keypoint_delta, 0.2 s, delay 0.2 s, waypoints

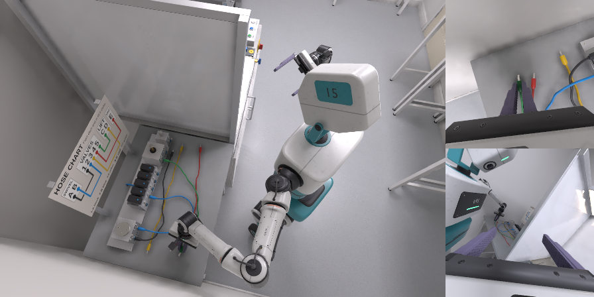R 299 890 794, -77 7 -64, -61 -39 69, 128. L -170 1214 107, -19 94 -28, -90 -5 43, 12. Base. Camera 1243, 1 89 45, 100 -1 0

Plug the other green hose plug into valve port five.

R500500501 L502452533500500509473499511
